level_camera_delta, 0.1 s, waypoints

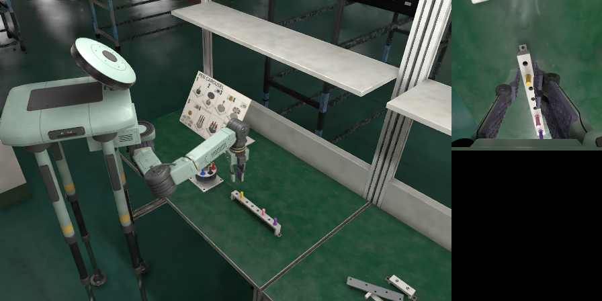R 46 1081 1257, 0 100 0, 88 0 47, 20. Base. Camera 2013, 0 60 80, 100 0 0

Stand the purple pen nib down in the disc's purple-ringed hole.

R548508441499491500500 B500500500
